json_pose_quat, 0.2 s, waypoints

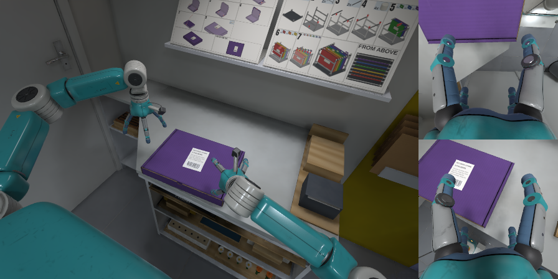R 495 -120 141, 67 37 -65, -6 -84 -54, 126, tips 0 -73 123, 73 0 123, 0 73 123, -73 0 123. L 528 244 167, 0 0 -100, -68 -73 0, 126, tips 0 73 123, 73 0 123, 0 -73 123, -73 0 123. Base. Camera 73 -230 678, 68 31 -67, 46 -89 6
{"right": {"position": [0.495, -0.120, 0.141], "rotation": [0.253, -0.898, 0.131, -0.336], "gripper": 0.126, "thumb": [0.000, -0.073, 0.123], "index": [0.073, 0.000, 0.123], "middle": [0.000, 0.073, 0.123], "ring": [-0.073, 0.000, 0.123]}, "left": {"position": [0.528, 0.244, 0.167], "rotation": [0.001, 0.931, -0.365, -0.002], "gripper": 0.126, "thumb": [0.000, 0.073, 0.123], "index": [0.073, 0.000, 0.123], "middle": [0.000, -0.073, 0.123], "ring": [-0.073, 0.000, 0.123]}, "base": [0.000, 0.000, 0.000]}

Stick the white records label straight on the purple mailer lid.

{"done": true}
